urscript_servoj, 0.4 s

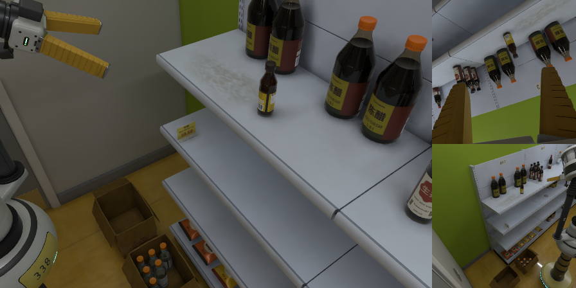R joints -34 -44 73 0 29 -168, 358 219 1594, 73 48 -49, -46 87 18, 111. Torso joints 353. Camera 697 -390 1946, -13 72 -68, 98 18 0
servoj([-0.5889, -0.7741, 1.2691, 0.0000, 0.5117, -2.9301])
rq_move(0)
set_torso([0.353])

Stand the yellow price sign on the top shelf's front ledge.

servoj([-0.6570, -0.7501, 1.3321, -0.1248, 0.5357, -2.7067])
rq_move(92)
